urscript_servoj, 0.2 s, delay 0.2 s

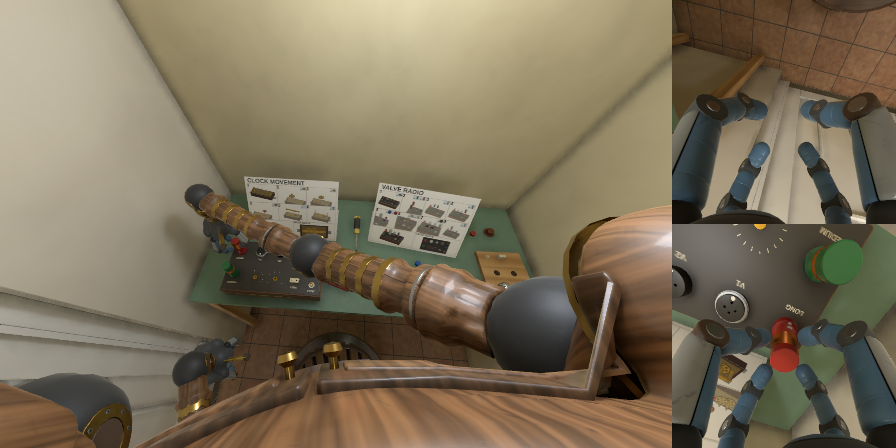R joints -41 49 -13 45 10 -93 -5, 619 315 166, -1 -1 -100, 56 83 -1, 50, tips 0 -35 179, 35 0 179, 0 35 179, -34 0 179. L joints 4 -47 14 129 4 -72 28, 214 392 35, 15 16 -98, -72 -66 -22, 59, tips 0 40 179, 39 0 179, 0 -39 179, -39 0 179. Torso joints 560. Base. Camera 102 -9 991, 53 -10 -84, -19 -98 0
servoj([-0.7104, 0.8481, -0.2354, 0.7848, 0.1750, -1.6298, -0.0950]) # right
rq_move(190) # right
set_thumb([0.000, -0.035, 0.179]) # right
set_index([0.035, 0.000, 0.179]) # right
set_middle([0.000, 0.035, 0.179]) # right
set_ring([-0.034, 0.000, 0.179]) # right
servoj([0.0773, -0.8155, 0.2517, 2.2475, 0.0653, -1.2619, 0.4926]) # left
rq_move(177) # left
set_thumb([0.000, 0.040, 0.179]) # left
set_index([0.039, 0.000, 0.179]) # left
set_middle([0.000, -0.039, 0.179]) # left
set_ring([-0.039, 0.000, 0.179]) # left
set_torso([0.560])
set_base([0.000, 0.000, 0.0000])

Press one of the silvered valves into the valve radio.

servoj([-0.6844, 0.7977, -0.2298, 0.9605, 0.1624, -1.7422, -0.0532]) # right
set_thumb([0.000, -0.034, 0.179]) # right
set_middle([0.000, 0.035, 0.178]) # right
servoj([0.0777, -0.8163, 0.2505, 2.2486, 0.0640, -1.2620, 0.4934]) # left
set_index([0.040, 0.000, 0.179]) # left
set_middle([0.000, -0.040, 0.179]) # left
set_ring([-0.040, 0.000, 0.179]) # left
set_base([0.000, 0.000, 0.0002])
